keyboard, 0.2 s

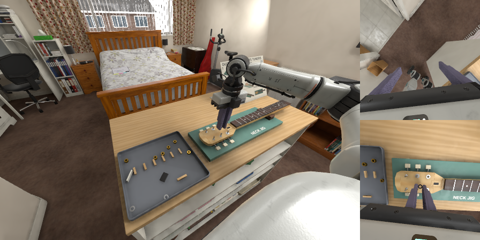R 189 375 430, 0 100 1, 92 0 39, 15. L -470 266 51, 0 100 0, 17 0 99, 128. Base. Camera 468, 0 62 78, 100 0 0

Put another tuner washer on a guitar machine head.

R> f4 s17 x3
